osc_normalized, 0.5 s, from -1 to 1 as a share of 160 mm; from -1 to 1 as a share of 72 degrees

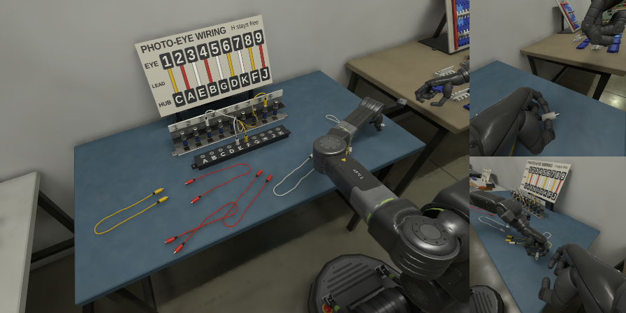R 433 -350 162, -22 42 -88, 89 46 0, 9, tips 17 30 107, 18 64 107, 7 44 74, -10 40 66, -21 39 60. L 503 -243 41, -27 -38 -88, -81 58 0, 2, tips 17 -34 106, 20 -57 108, 7 -45 62, -10 -43 55, -22 -42 51. Base. Camera -7 620 785, 63 -23 -74, -40 -91 -6

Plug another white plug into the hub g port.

[0.000, 0.000, 0.000, 0.000, 0.000, 0.000, 0.81, 0.000, 0.000, 0.000, 0.000, 0.000, 0.000, 0.000, 0.000, 0.000, 0.000, 0.000, 0.000, 0.000, 0.000, 0.000, 0.080, 0.249, 0.032, 0.076, -0.070, -0.024, 1.00, 0.000, 0.000, 0.000, 0.000, 0.000, 0.000, 0.000, 0.000, 0.000, 0.000, 0.000, 0.000, 0.000, 0.000, 0.000, 0.000, 0.000, 0.000]
